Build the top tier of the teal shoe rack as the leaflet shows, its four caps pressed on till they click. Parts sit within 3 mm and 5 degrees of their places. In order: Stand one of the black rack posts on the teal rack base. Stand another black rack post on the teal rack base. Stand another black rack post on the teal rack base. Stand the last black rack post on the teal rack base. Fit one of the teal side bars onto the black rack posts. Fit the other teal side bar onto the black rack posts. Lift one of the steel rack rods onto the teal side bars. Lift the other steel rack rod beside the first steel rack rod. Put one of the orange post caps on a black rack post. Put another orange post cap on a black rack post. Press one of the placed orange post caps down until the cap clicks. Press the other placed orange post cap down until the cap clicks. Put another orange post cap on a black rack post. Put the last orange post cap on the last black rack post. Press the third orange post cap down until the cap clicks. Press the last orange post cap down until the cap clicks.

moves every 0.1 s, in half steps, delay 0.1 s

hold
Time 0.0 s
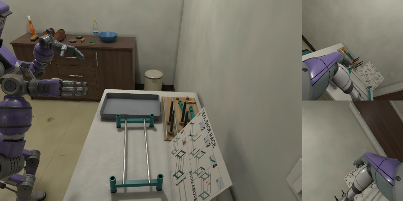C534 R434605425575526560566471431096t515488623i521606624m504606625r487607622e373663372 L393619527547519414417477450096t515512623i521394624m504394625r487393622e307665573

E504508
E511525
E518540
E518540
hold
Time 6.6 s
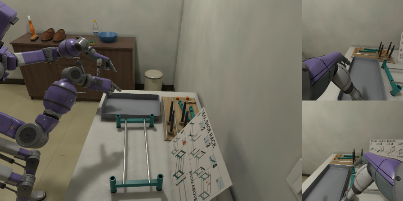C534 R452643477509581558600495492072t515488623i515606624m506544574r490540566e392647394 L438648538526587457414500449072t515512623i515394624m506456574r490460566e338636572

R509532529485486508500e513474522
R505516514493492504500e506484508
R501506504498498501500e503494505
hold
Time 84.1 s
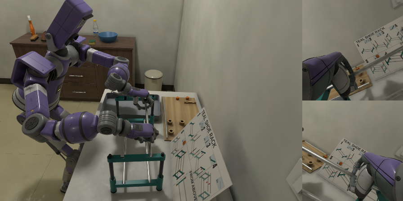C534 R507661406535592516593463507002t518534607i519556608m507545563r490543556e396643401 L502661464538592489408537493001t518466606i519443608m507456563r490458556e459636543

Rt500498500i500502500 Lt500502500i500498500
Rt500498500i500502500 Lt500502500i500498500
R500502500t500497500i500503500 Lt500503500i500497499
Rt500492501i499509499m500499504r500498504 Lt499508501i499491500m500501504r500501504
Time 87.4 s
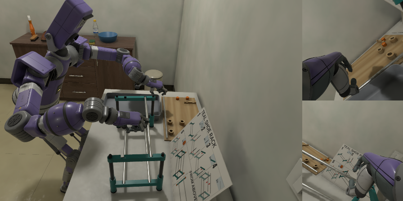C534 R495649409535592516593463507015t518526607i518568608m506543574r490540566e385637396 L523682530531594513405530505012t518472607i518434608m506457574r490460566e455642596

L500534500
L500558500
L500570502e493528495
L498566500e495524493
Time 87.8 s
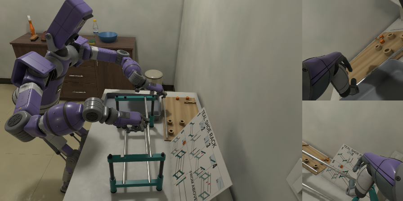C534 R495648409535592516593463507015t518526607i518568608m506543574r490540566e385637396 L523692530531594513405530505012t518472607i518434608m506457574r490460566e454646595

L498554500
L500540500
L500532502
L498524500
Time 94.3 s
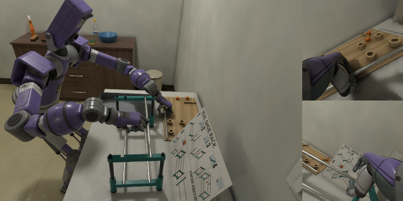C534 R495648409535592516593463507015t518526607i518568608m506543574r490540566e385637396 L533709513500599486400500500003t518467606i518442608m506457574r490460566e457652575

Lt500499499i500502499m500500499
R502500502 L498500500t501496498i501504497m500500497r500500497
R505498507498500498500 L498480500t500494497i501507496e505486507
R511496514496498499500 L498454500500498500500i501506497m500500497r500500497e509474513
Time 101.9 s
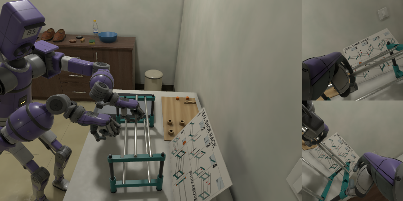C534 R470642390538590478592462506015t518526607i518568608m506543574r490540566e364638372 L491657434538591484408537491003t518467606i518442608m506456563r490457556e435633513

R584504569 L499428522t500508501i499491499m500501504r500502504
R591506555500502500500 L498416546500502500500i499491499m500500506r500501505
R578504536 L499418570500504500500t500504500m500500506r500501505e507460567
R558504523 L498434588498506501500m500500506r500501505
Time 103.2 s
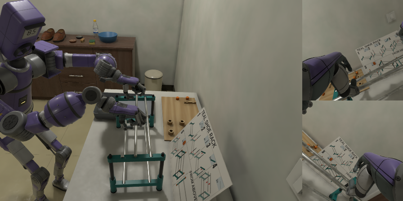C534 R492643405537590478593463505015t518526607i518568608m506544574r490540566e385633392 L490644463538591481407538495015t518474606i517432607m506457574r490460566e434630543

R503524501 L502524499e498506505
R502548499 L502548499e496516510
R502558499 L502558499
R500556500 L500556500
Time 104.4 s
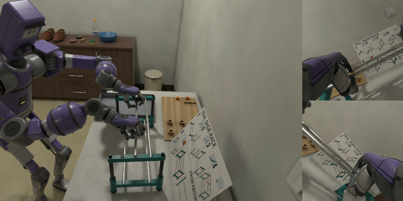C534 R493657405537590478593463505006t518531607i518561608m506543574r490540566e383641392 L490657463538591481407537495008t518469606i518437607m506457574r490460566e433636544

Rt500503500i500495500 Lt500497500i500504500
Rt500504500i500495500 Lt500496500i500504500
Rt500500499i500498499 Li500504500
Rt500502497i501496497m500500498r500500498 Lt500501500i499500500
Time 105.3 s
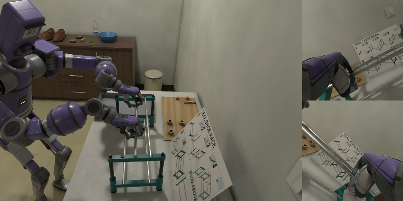C534 R493657405537590478593463505001t518534606i519556608m506543570r490540562e383641392 L490657463538591481407537495001t518466605i519443607m507456571r490460563e433636544

Rm500500497r500500497 Lm500500497
R498488501 L497488499m500500497r500500497
R498466501m500500497r500501497 L496466500
R480464500 L475464498i500505498m500500497r500499497
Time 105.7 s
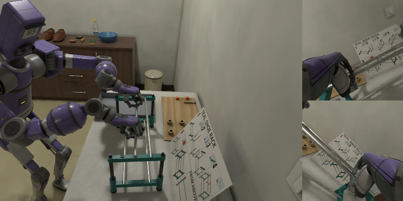C534 R493657405537590478593463505001t518534606i519556608m507544567r490540559e383640392 L490657463538591481407537495001t518465606i519443607m507456568r490459560e433635544

R449488498500498500500 L444488496500498500500e501492502
R435512495500496500500m500501498r500501499 L426510495500496500500m500500497r500499498
R439520495500496500500e454520454 L430518495500496500500
R460516498 L453518496500496500500
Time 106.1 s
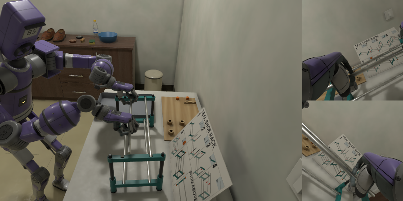C534 R485653405538590478592462506001t517534606i519556608m507544564r490542557e378642386 L481653462538591481408538494000t518466606i519444607m507456565r490458557e433634544

R482508499501498502500m500501499r499501499 L478510499i501504498m500499499r500499499
R496504500
hold
hold
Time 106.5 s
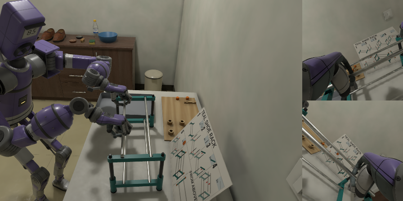C534 R480655405538590479592463507002t517534607i519556608m507545563r489543556e374643382 L475655462539590482408538492001t518466606i519444607m507456563r490457556e433635543

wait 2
R501502502498500501500 L502504499
R501506502 L503508501
R501508502 L502510499
R500508500 L500508500
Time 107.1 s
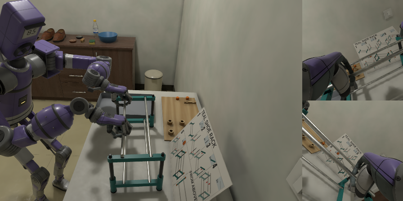C534 R480656405538590478593463507002t517534607i519556608m507545562r489543556e374643382 L475656462538591482408538492001t518466606i519444607m507455563r490457556e433636543

R500508500 L500508500
R500508500 L500508500
L500506500
hold
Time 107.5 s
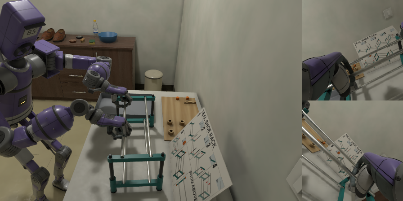C534 R480658405538590478593463507002t517534607i519556608m507545562r489543556e374644382 L475658462538591482408538492001t518466606i519444607m507455563r490457556e433637544

hold
R500500500
R500504500 L500504500
R500508500 L499508498
R500510500 L499510498
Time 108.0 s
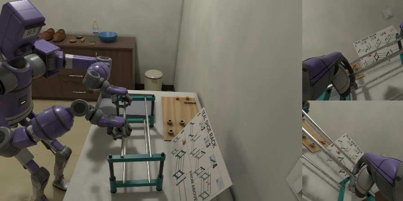C534 R480658405538590478593463507002t517534607i519556608m507545562r489543556e374644382 L475658462538591482408538492001t518466606i519444607m507455563r490457556e433637544

R500510500 L500510500
R500510500 L500510500
R500510500 L500510500
R500506500
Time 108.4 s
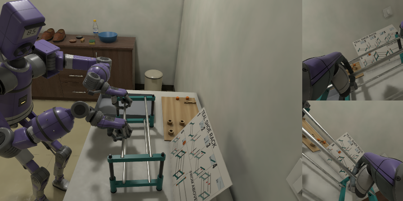C534 R480660405538590478593463507002t517534607i519556608m507545562r489543556e373645382 L475661462539590482408538492001t518466606i519444607m507455563r490457556e433638544

hold
L500500500
hold
hold
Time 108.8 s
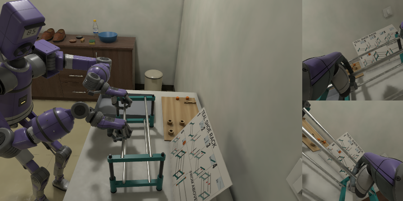C534 R480661405538590478593463507002t517534606i519556608m507545562r489543556e373646382 L475661462538591482408538492001t518465606i519444607m507455563r490457556e432638544

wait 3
Rt501503499i501497499 Lt500497499i500503499
Rt500501500i500499500 L500502500t500499500i500501500
R500502500t500499500i500501500 Lt500501500i500499500
Rt500498500i500501500 Lt500502500i500499500
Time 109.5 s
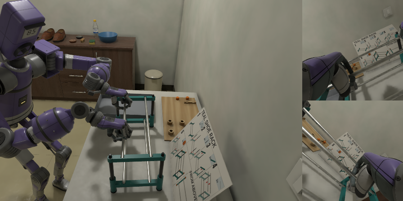C534 R480661405538590478593463507002t517534607i519557608m507545562r489543556e373646382 L475661462539590482408538492002t518466606i519443608m507455563r490457556e432638544

Rt500498500i500502500 Lt500503500i500498500
Rt500497500i500502500 Lt500503500i500498499
Rt500493501i499509499m500499503r500499502 Lt500507501i499492499m500501503r500501502
Rt500494500i499509499m500499506r501498506 Lt500506500i499491500m500500506r500501505
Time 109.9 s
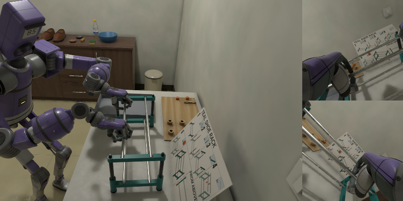C534 R480661405538590478593463507009t517529607i518561608m507545563r489543556e373646382 L475661462538591482408538492008t518470606i518439607m507456564r490458556e432638544

Rr501498508 Lm500502507r500503506
Ri499503500m500500506r501498506 Lm500500506r500502506
Rm500500506r500499504 Lm500500505r500501505
R500498500m500499505r500500503 L500498500
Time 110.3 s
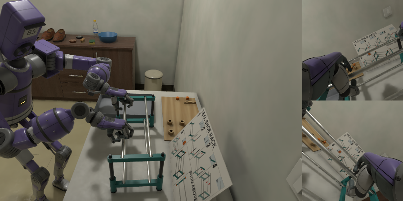C534 R480661405538590478593463507016t517525607i517568607m507544570r490540564e373646382 L475661462538591482408538492015t518474606i518432608m507457571r490460563e432638544

R500494500 L500494500m500500502
R500482500 L500482500r500500501
R501468502 L500468500
R501456502 L500456500
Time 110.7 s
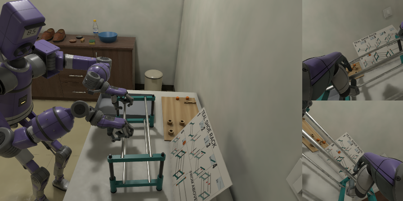C534 R480658405538590478593463507015t517525607i517568608m507543574r490540566e374644382 L475658462538591482408538492015t518474606i518432608m507457574r490460566e433637544

R500450500 L500450500
R500458500 L500458500
R500468500 L500468500
R500484500
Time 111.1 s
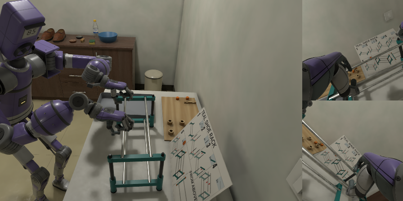C534 R480650405538590478593463507015t517525607i517568608m507543574r490540566e375641382 L475650462538591482408538492015t518474606i518432608m507457574r490460566e433634543

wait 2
L500500500
hold
Lt500501503i499498504
Lt500508511i497489513
Lt500521517i497475516
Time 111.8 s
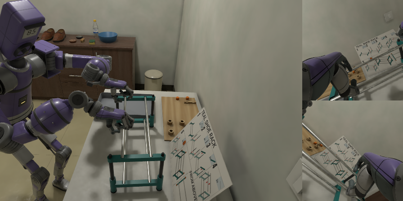C534 R480648405538590478593463507015t517525607i517568608m507543574r490540566e376640382 L475648462538591482408538492017t518475608i517430610m507457574r490460566e434633542

Lt499531514i499468511
Lt499528506i501479504
Lt498516500i501489499
Lt498507498
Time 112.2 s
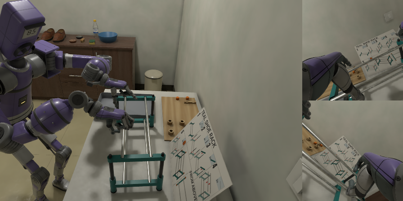C534 R480648405538590478593463507015t517525607i517568608m507543574r490540566e376640382 L475648462538591482408538492068t516510624i515397625m507457574r490460566e434633542

hold
hold
Ri500500501 Lt500501500
Rt500497506i499505508
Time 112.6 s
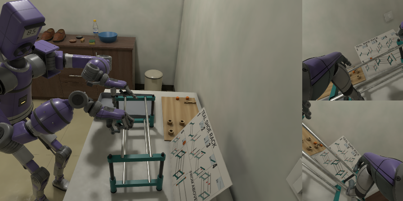C534 R480648405538590478593463507015t517525607i517568608m507543574r490540566e376640382 L475648462538591482408538492071t515512623i515396624m507457574r490460566e434633542

Rt500486515i497518516
Rt500473517i498530515
Rt501468510i500529507
Rt499478502i501518500
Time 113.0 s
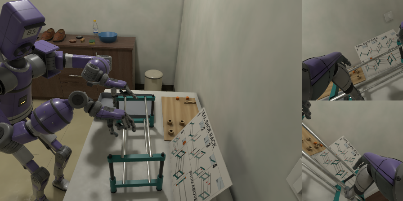C534 R480648405538590478593463507057t518499625i514599625m507543574r490540566e376640382 L475648462538591482408538492071t515512623i515396624m507457574r490460566e434633542

Rt498488498
Rt497496499
hold
hold
R478492500t500502501i500498501 L500478500498502505500t500498501i500502501
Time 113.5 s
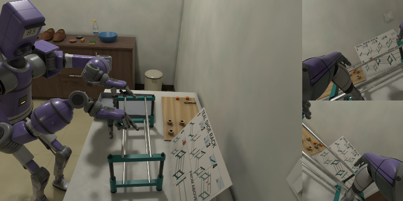C534 R480648405538590478593463507071t515488623i515604624m507543574r490540566e376640382 L475648462538591482408538492071t515512623i515396624m507457574r490460566e434633542

R452480501t500507501i500493501 L505454502495506509500t500493501i500507501e501472508
R426468501t500512501i500488501 L519438505492508512500t500489501i500512501
R414462502t500513500i500488500e453490457 L536440508490508513500t500487500i500513500
R425468502t500512500i500489500 L543462510490506513500t500488500i500512500
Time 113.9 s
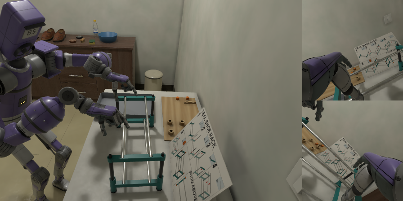C534 R467643405538590478592462507052t515500624i515591626m507543574r490540566e369639376 L478638462530592476405530495054t516501624i515408625m507457574r490460566e434628544

R446478501t500512500i500489500 L543482510493506509500t500487500i500512500
R471488499t500514500i500488500 L528496505t500486500i500512500
R489496500t500513500i500489500 Lt500487500i500512500
Rt500510500i500495500 Lt500490500i500505500
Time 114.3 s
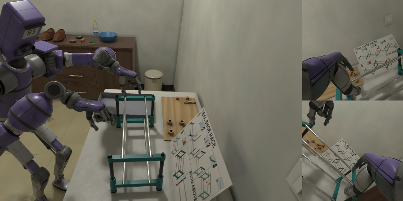C534 R460640405538590478593463507033t515514624i515579626m507543574r490540566e365638373 L484636464525593473403526497033t515487624i515422625m507457574r490460566e434627545

Rt500502500i500495500 Lt500498500i500504500
Rt500501500 Lt500499500
Lt500502500i500501500
Rt500506499i500493499m500500499r500500498 Lt500496499i500505499m500500499r500500499
Rt500501500i500499500m500500501r500499500 Lt500498500i500501500m500500501r500499500 B506502501
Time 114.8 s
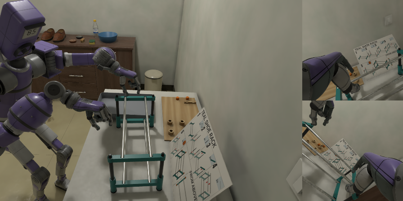C534 R459640405538590478593463507024t515519624i515573626m507543574r490540566e365638372 L484636463526593473403526497025t515482624i515427625m507457574r490460566e434627545

Rt500501500i500501500 Lt500498500i500502500 B517504503
Rr500500501 Lt500494499i501506499m500500499r500500499 B530508506
R508504499 Lt500499500i500499500m499500500r500500501 B541511508
B551513510
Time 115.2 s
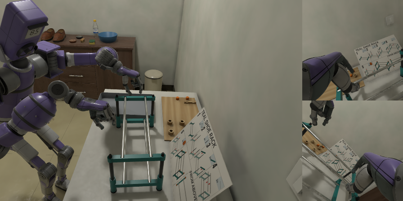C534 R465639405538590479592463508021t515521624i515572625m507543575r490540566e372638372 L489635464526592473404526496020t516478624i516430625m507457574r490459565e439627545

Lm500500501r500500501 B558515511
B563517512
B566518512
B567518512
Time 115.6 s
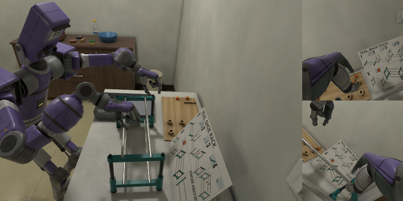C534 R495640407539590480592463511021t515521624i515572625m507543575r490540566e406638370 L518636466527593474404526493021t515478624i515428625m506457574r490460566e467627545

B565517512
B559516512
B551514510
B543511508
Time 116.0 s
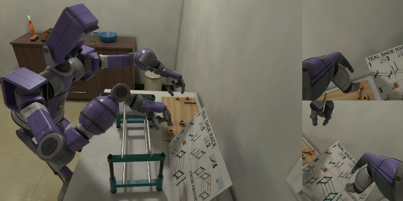C534 R525640409539590481592463514021t515521624i515572625m507543575r490540566e436638369 L546636469528593475404526490021t515478624i515428625m506457574r490460566e490627547

B533508506
B521505504
hold
hold
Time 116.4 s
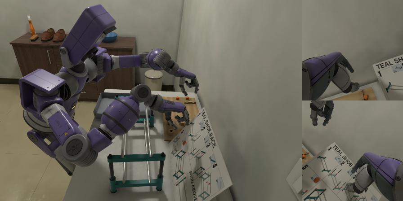C534 R539640410539590482592463516021t515521624i515572625m507543575r490540566e448638369 L558636471528593475404526488021t515478624i515428625m506457574r490460566e500627547

hold
hold
hold
hold
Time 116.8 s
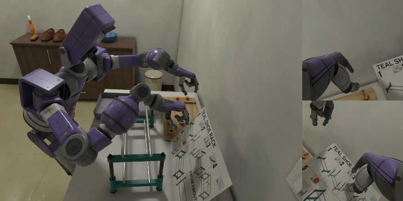C534 R538640410539590482592463516021t515521624i515572625m507543575r490540566e447638369 L557636471528593475404526488021t515478624i515428625m506457574r490460566e500627547

hold
hold
R498494494 L509524503497502503500
R497486490 L519550507496504506500
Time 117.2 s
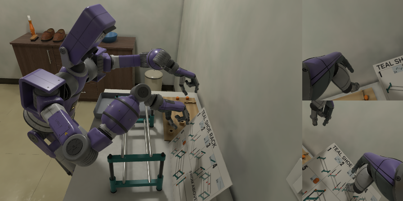C534 R538639410539590482592463516021t515521624i515572625m507543575r490540566e447638369 L558637471528593474404525488021t515478624i515428625m506457574r490460566e499628547

R495474485 L531580511493506511500
R493470479 L538594513489508512500
R490468470 L541608516488508514500e484542522
R488470464 L541610516488508514500e485538518
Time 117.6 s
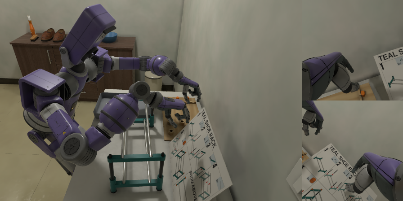C534 R537634406540590482592463516021t515521624i515572625m507543575r490540566e446635367 L565656473518593467402516492021t515478624i515428625m506457574r490460566e497637551

R487484460 L541610516488508514500
R488502464 L540610514489510512500
R492520475 L542608514489510512500
R497526490 L540600512489508512500
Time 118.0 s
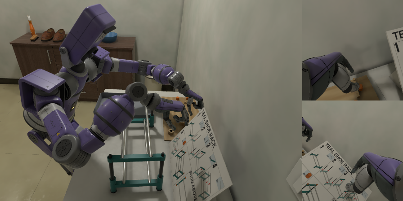C534 R535632399540590482592463516021t515521624i515572625m507543575r490540566e442634364 L572676475508591460400507497021t515478624i515428625m506457574r490460566e495643552

R499526498 L531582513491506511500
R500520500 L521558508494504506500
L512528505
L503510501498500501500
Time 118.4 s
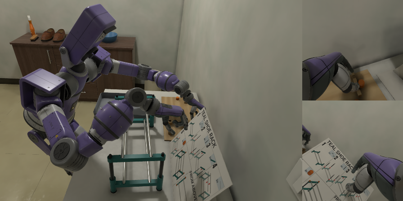C534 R534637399539590482592463516021t515521624i515572625m507543575r490540566e440637363 L577691477500589455400500501021t515478624i515428625m506457574r490460566e495649548

R500500500
hold
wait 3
R499500498
hold
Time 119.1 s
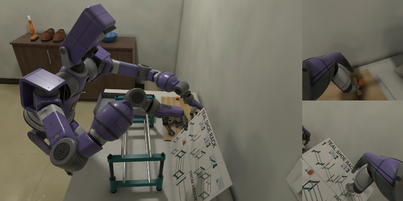C534 R534637399539590482592463516021t515521624i515572625m507543575r490540566e440637363 L577691478500589454400500501021t515478624i515428625m506457574r490460566e495650548

hold
hold
L500522487e503502491
L498544475
R500500500 L497554472
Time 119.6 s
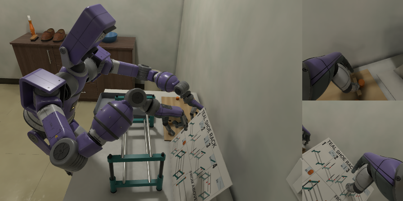C534 R534637398539590482592463516021t515521624i515572625m507543575r490540566e440637363 L577694476500589454400500501021t515478624i515428625m506457574r490460566e495650546

L498550475t500498500i500502500
L499536484t500495500i500504500
L499520490
L501510496t500496500i500504500
